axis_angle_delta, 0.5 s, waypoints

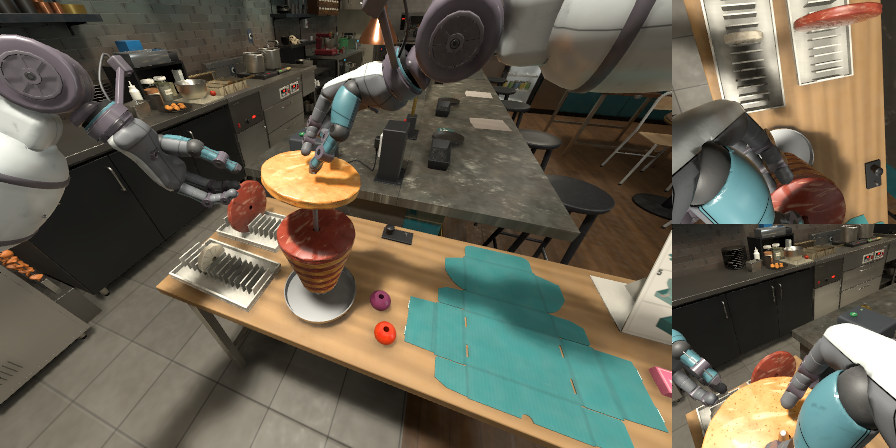R 611 89 443, -25 52 -82, 90 43 0, 22, tips 21 29 153, 22 88 155, 8 55 93. L 610 258 385, 20 -92 -33, -8 -35 93, 30, tips 22 -34 152, 29 -84 154, 6 -86 154. Base. Head 6 41. Camera 222 9 623, 75 8 -66, 10 -99 0

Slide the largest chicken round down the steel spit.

right position: 0.0 -0.1 -7.5; rotation: 0.85 -0.01 -0.53 0.2; gripper: 2.3; thumb: 0.0 -0.1 0.0; index: 0.0 0.0 0.0; middle: 0.0 0.0 0.0
left position: 6.7 6.6 -4.9; rotation: 0.94 -0.33 0.05 23.0; gripper: 3.6; thumb: 0.0 0.4 0.1; index: 0.0 -0.2 0.1; middle: 0.0 -0.1 0.1
base: 0.0 0.0 0.0
head: 0.1 0.0
